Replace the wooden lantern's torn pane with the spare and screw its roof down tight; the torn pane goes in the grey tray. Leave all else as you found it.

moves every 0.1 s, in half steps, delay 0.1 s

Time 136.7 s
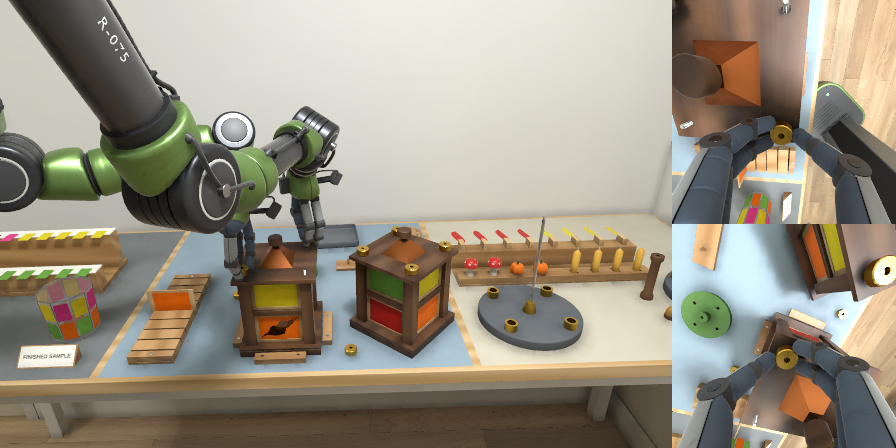C525 R481608469502600496552495415017t500483645i512518647m488518647e455545377 L453608439500600505500505400016t500516645i512483647m488483646e373552418

R496498498501372502500t500524487i500480491m500481492 L500498497499372498500t500481491i500518493m500516494
R496494498501356502500t500523488i500480491 L502496499499356498500t500477488i500521491m500519492
R496494495503350503500t500526486i500477490m500479491 L502496499499348498500t500474486i500524490m500521491
R497492497501346504500t500527486i500476490m500478491 L502494499499346498500
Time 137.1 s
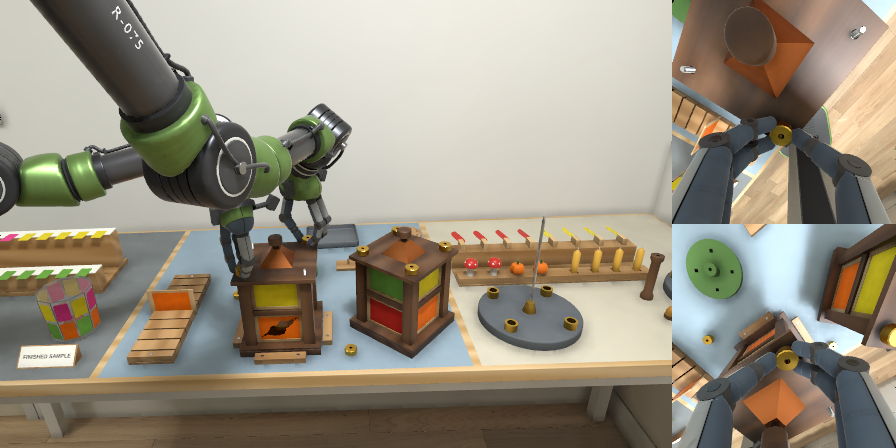C525 R481608469505600498592494460014t500485644i512517646m488516646e458541383 L453608439497600505557506418014t500515644i512484646m488484645e367553416

R499492496501346502500m500478490 L501494502499346498500
R500492494500354500500t500527485 L500494503500354497500
R499492496500392500500i500477490 L498494501500392497500
Rt500526486m500480491
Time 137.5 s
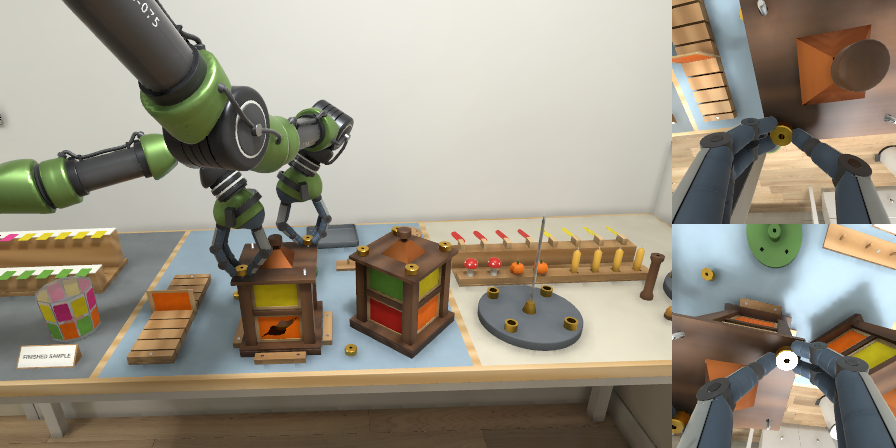C525 R481608468505600503592494539014t500485644i512516646m488516646e462533394 L453608439494600500599506485014t500515644i512484646m488485645e359554412

R499492498 L499494498
L499494498502490499500t500475487i500522490m500519492
hold
hold
